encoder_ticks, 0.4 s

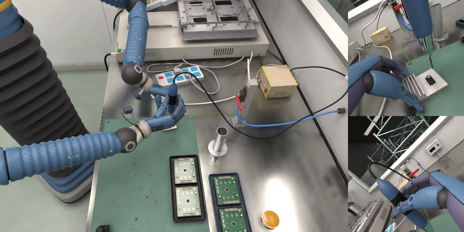R joints 72 11 -106 77 57 23 108, 684 332 204, -42 91 0, 91 42 0, 28, tips 15 20 145, 23 63 143, 6 63 143, -10 63 139. L joints 20 55 -46 118 5 -82 114, 621 362 24, 33 -14 -93, -57 -82 -8, 61, tips 15 0 145, 22 -77 142, 6 -77 142, -10 -72 138. Torso joints 461. Camera 1083 -108 877, -40 45 -80, 75 66 0
2871,2170,847,2918,2700,2309,3272,28,15,20,145,23,63,143,6,63,143,-10,63,139,2272,2669,1520,3388,2102,1110,3348,61,15,0,145,22,-77,142,6,-77,142,-10,-72,138,461

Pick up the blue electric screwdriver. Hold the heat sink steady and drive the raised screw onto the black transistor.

2851,2164,861,2921,2702,2298,3249,13,16,55,142,20,40,133,6,50,138,-10,54,135,2272,2668,1520,3387,2103,1110,3348,46,17,-38,146,20,-51,134,6,-61,137,-10,-72,138,461
